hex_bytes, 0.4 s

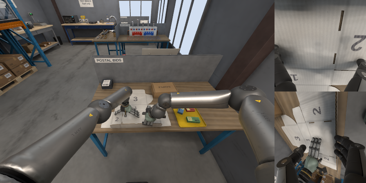R 71 625 423, -17 87 46, -9 45 -89, 80, tips 0 -50 145, 23 47 147, 0 48 147, -23 48 147. L -94 747 516, 1 100 1, -100 0 2, 126, tips 0 102 125, 23 -104 127, 0 -104 127, -23 -103 128. Base. Camera 745, 0 66 75, 100 0 0

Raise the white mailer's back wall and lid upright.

ABD86B68C7D47A785A5D68008008008008157F38008008008008008008577FE81980080080000080080080080080E808800818806800800810800800800
